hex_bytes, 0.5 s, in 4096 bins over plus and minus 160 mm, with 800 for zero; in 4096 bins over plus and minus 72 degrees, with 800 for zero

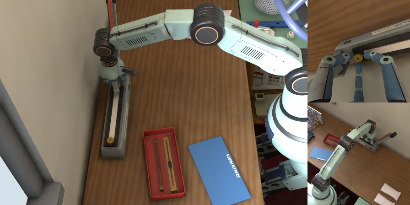R -237 1223 1094, 0 99 14, -79 9 -60, 31, tips 0 -23 146, 20 11 147, -20 12 147. Base. Camera 1317, -6 77 63, 100 8 0

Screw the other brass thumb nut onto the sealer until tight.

7FF8038047F47FF1C5C8B800800800800800800800800800800800800
